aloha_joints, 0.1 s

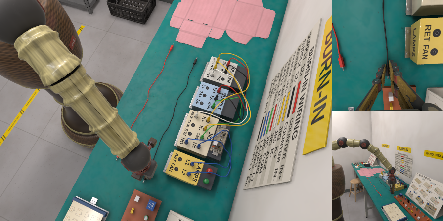R joints 41 70 14 57 -3 38 67, 586 -493 23, -1 -3 -100, 96 -28 0, 10. Torso joints 407. Base. Camera 711 -587 895, -8 38 -92, 99 11 -5
[0.716, 1.219, 0.244, 0.989, -0.044, 0.668, 1.172, 0.07, 0.407, 0.000, 0.000, 0.000]

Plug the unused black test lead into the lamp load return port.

[0.735, 1.140, 0.269, 1.052, 0.020, 0.609, 1.152, 0.00, 0.407, 0.000, 0.000, 0.000]
